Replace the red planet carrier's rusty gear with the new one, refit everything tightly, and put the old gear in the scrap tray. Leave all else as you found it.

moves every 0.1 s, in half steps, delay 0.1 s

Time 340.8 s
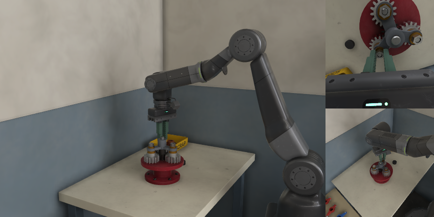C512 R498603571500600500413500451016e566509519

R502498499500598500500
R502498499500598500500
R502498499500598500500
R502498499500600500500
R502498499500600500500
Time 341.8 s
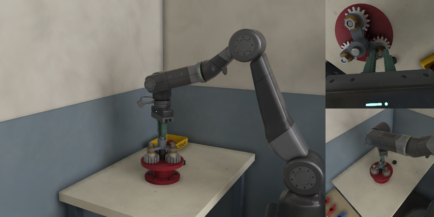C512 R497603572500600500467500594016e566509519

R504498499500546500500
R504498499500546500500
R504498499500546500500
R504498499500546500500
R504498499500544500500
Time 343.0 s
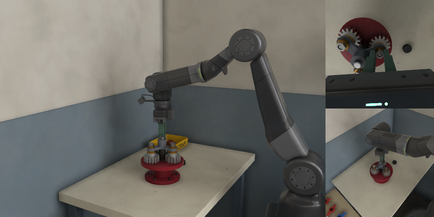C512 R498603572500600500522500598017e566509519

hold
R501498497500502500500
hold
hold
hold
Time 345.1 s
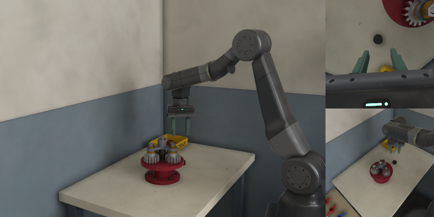C512 R518612595500600500409500459047e570511530

R505576503500414500500
R502568499500422500500
R501550497500442500500
R501530497502466499500
R501512497502484499500
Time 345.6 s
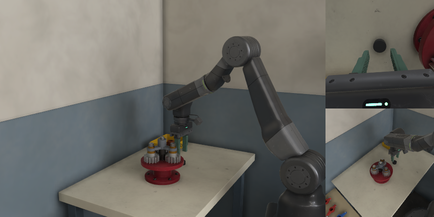C512 R518628595500600500450500413047e564515536

hold
hold
R502506499
R502516499
R501530497
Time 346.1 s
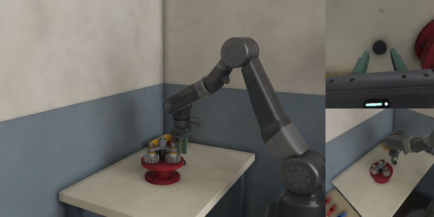C512 R518630595500600500452500412047e563516536

R501536497
R501530497
R502518499501500502500
R502508499
hold
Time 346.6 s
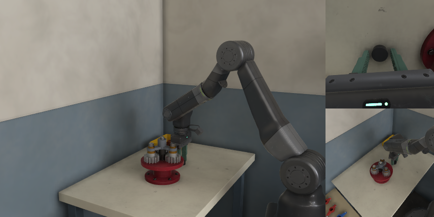C512 R518638595500600500452500412047e561519539

R501498497
R501498497500500500460
R501498497500500500460
R499498498500500500460
hold
R502498499500500500461
hold
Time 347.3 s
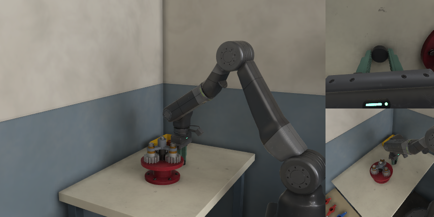C512 R518638595500600500452500412035e561519539

hold
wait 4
R501484497
R501464497
R501436497
R499412498
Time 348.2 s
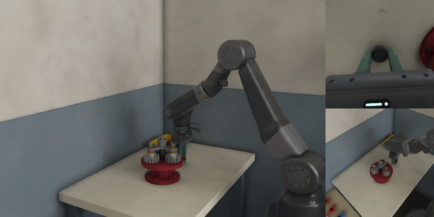C512 R518632595500600500452500412035e564516536

R501396496
R498392492
R492392481
R484398469
R471416448
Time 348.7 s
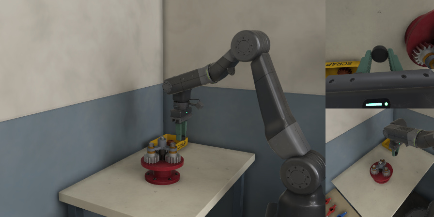C512 R517603593500600500452500412035e573508526

R459438427
R450466413
R448488407
R449498409
R454500418
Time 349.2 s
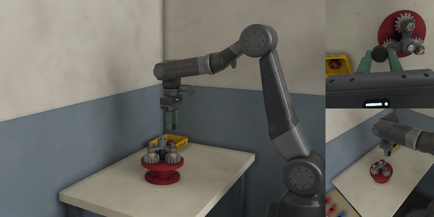C512 R504592571500600500452500412035e573506515

R467506441
R483510465
R493508485
hold
hold
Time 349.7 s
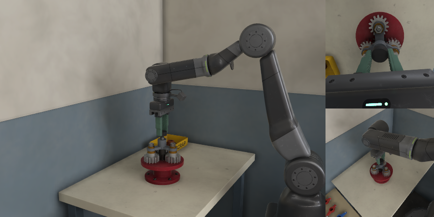C512 R497594560500600500452500412035e572506513

hold
R502504499
R502510499
R502514499
R502514499
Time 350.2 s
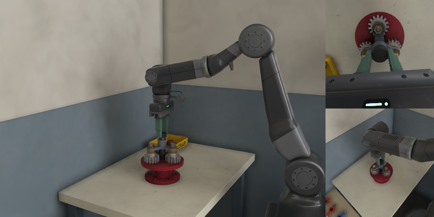C512 R498596560500600500452500412035e571506513

R502514499
R502514499
R502516499
R502522499
hold
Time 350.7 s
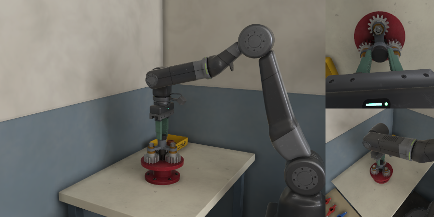C512 R498598560499600500452500412035e571506513

hold
R502512499
R502504499
R502500499
R502498499500500500512
hold
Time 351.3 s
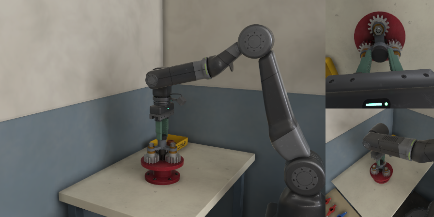C512 R498598560499600500452500412035e571506513

hold
hold
hold
hold
R502488499500500500540
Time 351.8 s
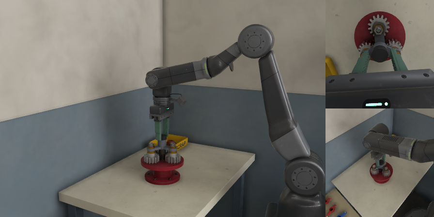C512 R498598560499600500452500412047e571506513

R503474497500500500540
R507452496500500500540
R512434492500500500523
R529426485
R545426476
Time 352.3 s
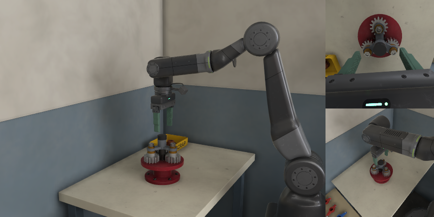C512 R501584558500600500452500412101e577503510

R555428468
R557432468
R552438471
R547446475
R534462481
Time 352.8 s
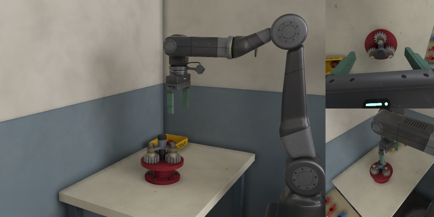C512 R516565550499600500452500412110e595499503

R519478488
R509490495
hold
hold
hold
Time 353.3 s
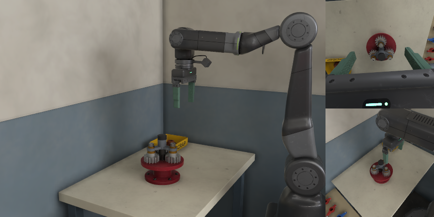C512 R518563549500600500452500412110e598499502

hold
hold
R500500500
hold
R500500500
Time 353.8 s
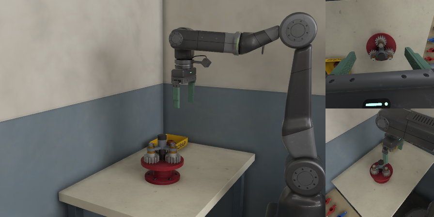C512 R517563549500600500452500412110e597499502

hold
hold
hold
hold
hold
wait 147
done
